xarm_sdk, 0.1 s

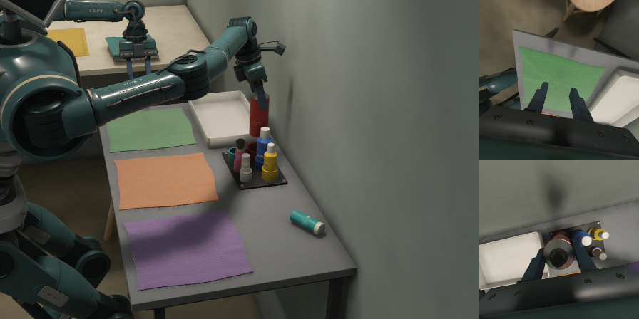R 633 -20 182, 26 -5 -97, -18 -98 0, 51. L 416 371 121, -5 -25 -97, 98 -17 -1, 42. Base. Camera -115 -1473 947, 37 78 -50, 91 -42 2
right.set_servo_cartesian([632.8, -19.7, 181.6, 179.8, -15.1, -10.1])
right.set_gripper_position(395)
left.set_servo_cartesian([415.6, 370.8, 121.0, -179.4, 14.7, 80.2])
left.set_gripper_position(323)
base.move(0.0, 0.0, 0.0)

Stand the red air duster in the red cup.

right.set_servo_cartesian([632.8, -19.7, 157.6, 179.8, -15.1, -10.1])
right.set_gripper_position(310)
left.set_servo_cartesian([415.5, 371.0, 120.9, -179.4, 14.7, 80.2])
base.move(-0.1, 0.0, 0.0)
